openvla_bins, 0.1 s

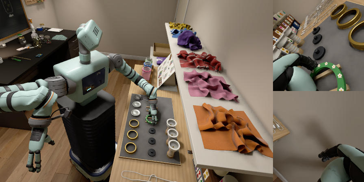R -322 227 540, -7 79 61, -9 60 -79, 81, tips 13 -10 103, 18 89 104, 3 90 105. L 109 203 1106, -7 81 59, -26 -58 77, 81, tips 13 13 102, 18 -82 105, 3 -85 105. Base. Camera 852, 7 -79 -61

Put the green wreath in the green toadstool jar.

128 128 128 128 128 128 255 128 128 128 128 128 128 128 128 128 129 120 127 128 126 126 218 128 128 128 128 128 128 128 128 128 128 128 128
